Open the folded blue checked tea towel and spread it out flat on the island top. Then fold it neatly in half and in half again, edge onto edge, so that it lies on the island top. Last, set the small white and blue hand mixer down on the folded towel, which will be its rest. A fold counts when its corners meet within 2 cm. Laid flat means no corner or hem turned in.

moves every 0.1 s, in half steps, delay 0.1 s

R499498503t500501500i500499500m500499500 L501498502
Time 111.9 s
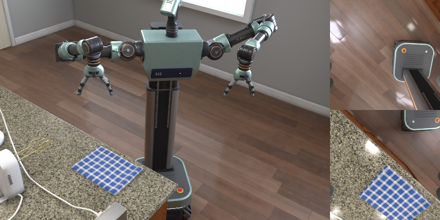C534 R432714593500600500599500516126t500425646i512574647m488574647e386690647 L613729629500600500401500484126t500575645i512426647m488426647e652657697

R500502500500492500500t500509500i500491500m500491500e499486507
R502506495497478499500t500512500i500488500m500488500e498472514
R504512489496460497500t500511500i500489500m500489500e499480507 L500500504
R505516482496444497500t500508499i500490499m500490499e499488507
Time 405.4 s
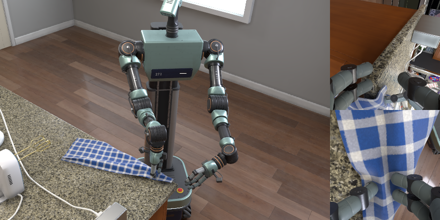C534 R508783532501600503529497596016t500483646i512516646m488516646e487742606 L545781517419537454477409467030t500525645i512477646m488477646e585741621

hold
hold
hold
hold
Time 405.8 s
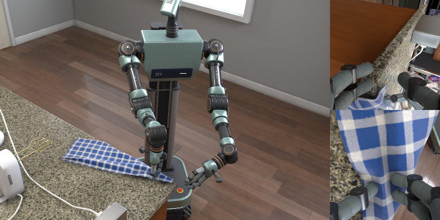C534 R508783532501600503529497596016t500483646i512516646m488516646e487742606 L545781517419537454477409467030t500525645i512477646m488477646e585741621

Rt500500501
Rt500501500
hold
hold
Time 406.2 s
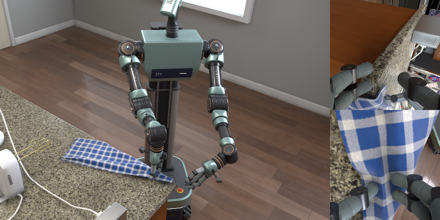C534 R508783532501600503529497596016t500483646i512516646m488516646e487742606 L545781517419537454477409467030t500525645i512477646m488477646e585741621

Rt500499500
hold
Ri500501501
Rt500499501
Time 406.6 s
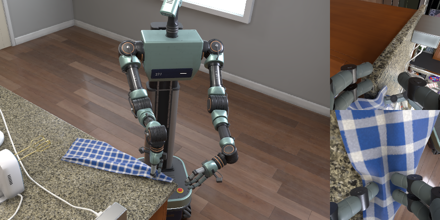C534 R508783533501600503529497596015t500483645i512515646m488516646e487742606 L545781517419537454477409467030t500525645i512477646m488477646e585741621

hold
Rt500499501
hold
Rt500498501
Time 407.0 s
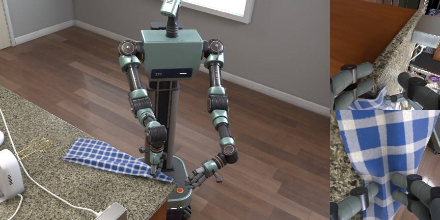C534 R508783533501600503529496596015t500483645i512516647m488516646e487742606 L545781517419537454477409467030t500525645i512477646m488477646e585741621

hold
hold
hold
Rt500498502
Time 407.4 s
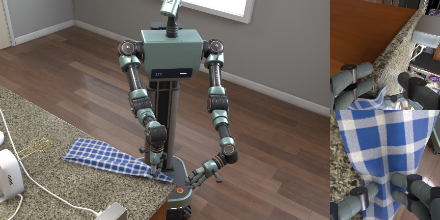C534 R508783533501600503529496596016t500483645i512516647m488516646e487742606 L545781517419537454477409467030t500525645i512477646m488477646e585741621

hold
Ri500501500
Ri500501500
hold
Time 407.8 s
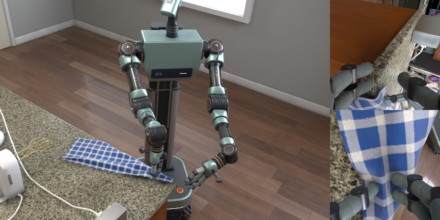C534 R508782533501600503529497596016t500483646i512516647m488516646e487742606 L545781517419537454477409467030t500525645i512477646m488477646e585741621

hold
Ri500499500
Rt500497501
hold
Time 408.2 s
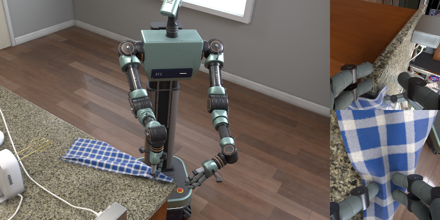C534 R508782533501600503529497596016t500484646i512516647m488516646e487742606 L545781517419537454477409467030t500525645i512477646m488477646e585741621

hold
hold
hold
hold
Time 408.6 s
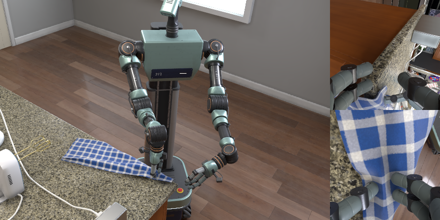C534 R508783533501600503529497596016t500483646i512516647m488516646e487742606 L545781517419537454477409467030t500525645i512477646m488477646e585741621

Rt500497501
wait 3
R496510500i500501500
R491510491503502501500
R485510483
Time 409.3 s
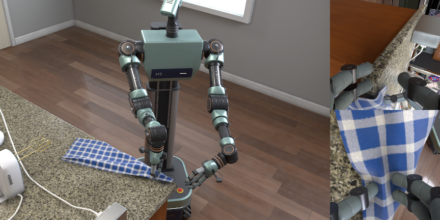C534 R508783532501600503529496596015t500483645i512516647m488516646e487741606 L545781517419537454477409467030t500525645i512477646m488477646e585741621

R481508480502504499500
R481508478t500495502i500499499m500499500
R481510478502504499500t500494502
R481510480
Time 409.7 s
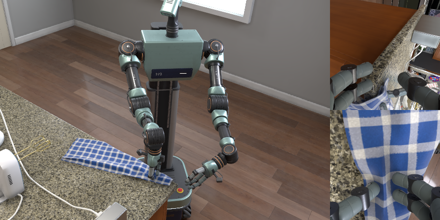C534 R505783528502600504531496595015t500485645i512517647m488516646e485737602 L545781517419537454477409467030t500525645i512477646m488477646e585741621

R481510480500504500500t500493502
R480508481500504500500t500492503i500500501
R481510480502504499500
R481510478502504499500t500492503
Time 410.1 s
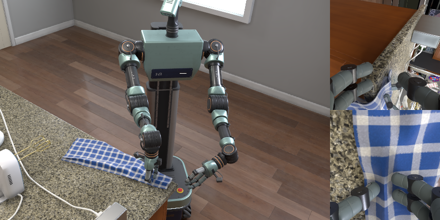C534 R502783523502600504533496594014t500485645i512516646m488516647e482733598 L545781517419537454477409467030t500525645i512477646m488477646e585741621

R479510479
R480510481502504499500t500492503
R482510482t500492503
R484510486
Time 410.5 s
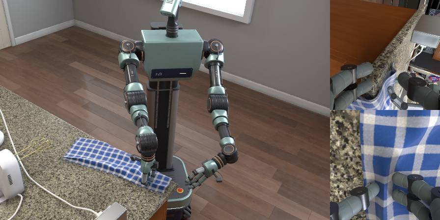C534 R499783518503600504535495593015t500484645i512517647m488516647e480724594 L545781517419537454477409467030t500525645i512477646m488477646e585741621

R487510495500502500500t500491503i500498499
hold
Ri500499499
R495512509503500501500
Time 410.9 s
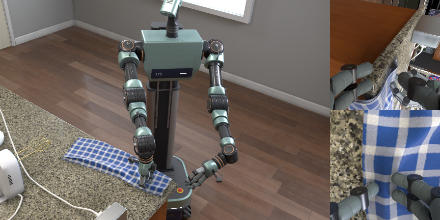C534 R497783515503600503537496593016t500483645i512516646m488516646e479718591 L545781517419537454477409467030t500525645i512477646m488477646e585741621

hold
hold
hold
hold
hold
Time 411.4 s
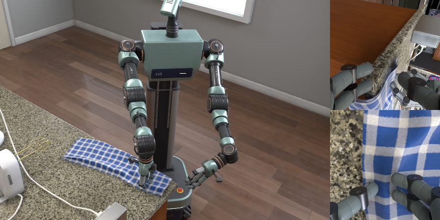C534 R497783515503600504537496593016t500483645i512516646m488516646e479718591 L545781517419537454477409467030t500525645i512477646m488477646e585741621

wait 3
Rt500493502
R495510507t500487502i500506501m500506500 L499500503499500498500t500503500i500497500m500497500
R494502505499500503500t500485502 L503502507494504496500
R492494506495502503500 L506504513488510493500t500502500
R492484511491506500500t500490501 L509506518480514487500
R490474516488510497500t500496500 L508506525477514485500
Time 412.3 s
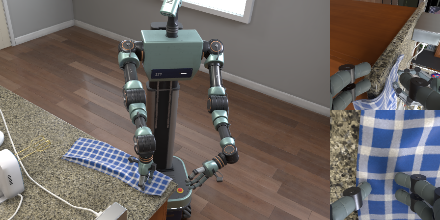C534 R496782515502600502537498593032t500472647i512521647m488521647e479722593 L546782518419537455473408472035t500527645i512474647m488474647e586742622

R477470527486512494500t500505499 L506504526478514486500
R465472537487514491500t500508499 L505502524480516485500
R453474541488518488500t500508499 L505502520480516485500
R439480548489522486500 L501506520477516485500
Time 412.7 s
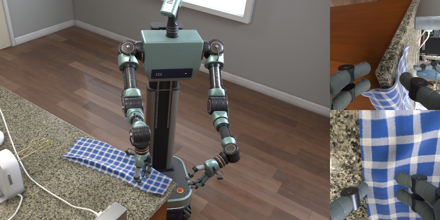C534 R492777520506599491545505589032t500472646i512521647m488522647e476739601 L548783522418539458461409490036t500527645i512474647m488474647e586746625

R424484559489526483500 L501508520476516483500
R417484567493530481500 L502508521477516485500
R415484568498532481500 L501506520478516486500
R419492571504532485500 L500506518478516486500
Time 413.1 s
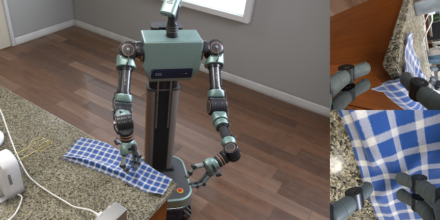C534 R477773531515597482562505578028t500476646i512521647m488522647e459753612 L548785526418542461450414511036t500527645i512474647m488474647e586749627

R422498569508532489500 L498506514478514486500
R423496566511534490500 L498506514480514485500
R425494561512534492500 L498506514480514487500
R429494559513536494500 L498506514480514487500
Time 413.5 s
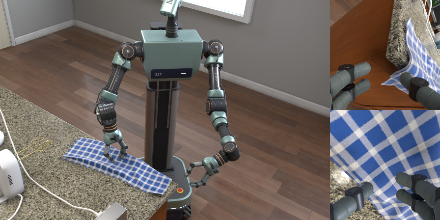C534 R460772545519596481579496561028t500477646i512521647m488522647e434755624 L548787529419545463444423530036t500527645i512474647m488474647e586751629

R430496558515536495500 L498508514479514488500
R434502557518534496500 L497506512480514490500
R433508555521532497500 L499508512481512489500
R434506552521532497500 L499508512481512489500
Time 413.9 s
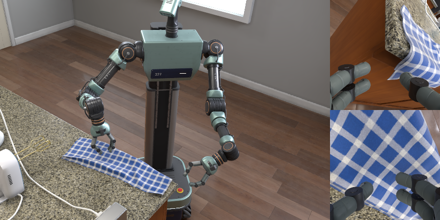C534 R444772558518597487592488537028t500477646i512521647m488522647e411746635 L547789531419547465442434547036t500527645i512474647m488474647e585752630

R438502550518534496500 L497508512481514489500
R444498549519534498500 L497508512480514487500
R452496548521532498500 L496510515479514488500
R459496549524530499500 L496512515476516487500
